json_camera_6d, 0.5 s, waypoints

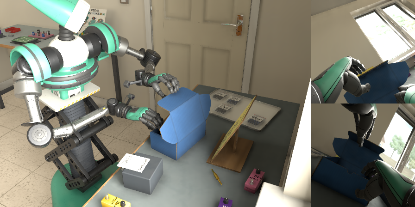R 7 98 1284, 71 70 8, 50 -42 -76, 51, tips 15 14 124, 21 80 125, 4 80 125, -12 81 122, -27 83 110. L 59 -37 1245, 56 74 -37, -32 61 73, 40, tips 15 -19 124, 21 -74 126, 3 -73 125, -12 -75 121, -28 -77 109. Base. Camera 1598, -4 -87 -49
{"right": {"position": [0.007, 0.098, 1.284], "rotation": [0.497, -0.578, 0.648, 0.496, -0.424, -0.758], "gripper": 0.051, "thumb": [0.015, 0.014, 0.124], "index": [0.021, 0.080, 0.125], "middle": [0.004, 0.080, 0.125], "ring": [-0.012, 0.081, 0.122], "little": [-0.027, 0.083, 0.110]}, "left": {"position": [0.059, -0.037, 1.245], "rotation": [-0.764, 0.285, -0.578, -0.324, 0.606, 0.726], "gripper": 0.040, "thumb": [0.015, -0.019, 0.124], "index": [0.021, -0.074, 0.126], "middle": [0.003, -0.073, 0.125], "ring": [-0.012, -0.075, 0.121], "little": [-0.028, -0.077, 0.109]}, "base": [0.000, 0.000, 0.000]}

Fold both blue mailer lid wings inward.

{"right": {"position": [-0.046, 0.092, 1.190], "rotation": [0.534, -0.735, 0.418, 0.331, -0.273, -0.903], "gripper": 0.041, "thumb": [0.015, 0.023, 0.124], "index": [0.021, 0.074, 0.125], "middle": [0.004, 0.075, 0.125], "ring": [-0.012, 0.075, 0.122], "little": [-0.027, 0.077, 0.110]}, "left": {"position": [0.101, -0.071, 1.294], "rotation": [-0.697, 0.008, -0.717, -0.564, 0.611, 0.555], "gripper": 0.040, "thumb": [0.015, -0.019, 0.124], "index": [0.021, -0.074, 0.126], "middle": [0.003, -0.074, 0.125], "ring": [-0.012, -0.075, 0.121], "little": [-0.028, -0.077, 0.109]}, "base": [0.000, 0.000, 0.000]}
